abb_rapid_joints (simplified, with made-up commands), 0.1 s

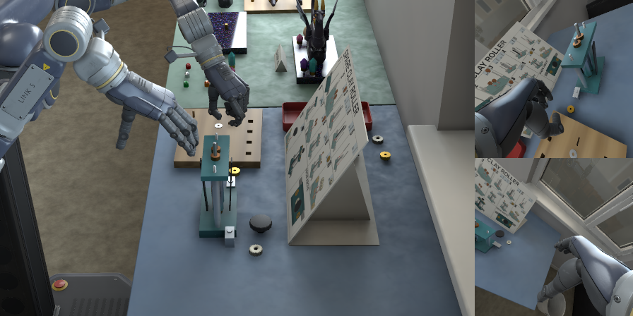R joints 93 94 -40 90 95 -103 1, 361 -471 386, 0 0 -100, 100 0 0, 96, tips 15 -12 123, 21 106 124, 4 106 125, -13 107 122, -28 104 102. L joints 34 88 -95 107 68 -50 37, 456 -2 131, -2 -7 -100, -71 70 -4, 17, tips 17 -24 106, 17 -70 108, 6 -43 74, -10 -41 66, -21 -39 60. Torso joints 543. Base. Camera 531 -1569 1100, -3 83 -56, 100 1 -3
T_ROB_R: MoveAbsJ [93.2,93.6,-40.0,90.1,95.0,-102.9,0.9], v10, fine, tool0;
T_ROB_R: g_MoveTo 96.0;
T_ROB_R: Set_thumb [14.9,-12.0,123.1];
T_ROB_R: Set_index [21.1,105.6,124.2];
T_ROB_R: Set_middle [3.9,106.3,125.3];
T_ROB_R: Set_ring [-12.5,106.7,121.6];
T_ROB_R: Set_little [-28.1,104.4,102.2];
T_ROB_L: MoveAbsJ [34.3,88.0,-95.2,106.5,67.6,-50.1,36.8], v10, fine, tool0;
T_ROB_L: g_MoveTo 17.2;
T_ROB_L: Set_thumb [17.2,-24.2,106.3];
T_ROB_L: Set_index [17.0,-69.6,107.8];
T_ROB_L: Set_middle [6.0,-43.2,74.0];
T_ROB_L: Set_ring [-9.7,-40.5,66.3];
T_ROB_L: Set_little [-21.2,-39.1,59.8];
Set_torso [542.8];
Set_base [0.0,0.0,0.0];

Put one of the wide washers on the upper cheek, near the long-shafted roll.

T_ROB_R: MoveAbsJ [93.3,93.1,-40.2,90.6,94.7,-102.6,0.9], v20, fine, tool0;
T_ROB_L: MoveAbsJ [42.7,85.9,-99.8,112.3,62.2,-47.5,35.6], v400, fine, tool0;
T_ROB_L: g_MoveTo 17.4;
T_ROB_L: Set_thumb [17.2,-24.0,106.3];
T_ROB_L: Set_index [17.0,-68.8,107.9];
T_ROB_L: Set_middle [6.0,-43.2,74.1];
T_ROB_L: Set_ring [-9.8,-40.0,65.6];
T_ROB_L: Set_little [-20.9,-39.1,59.9];
Set_torso [546.2];
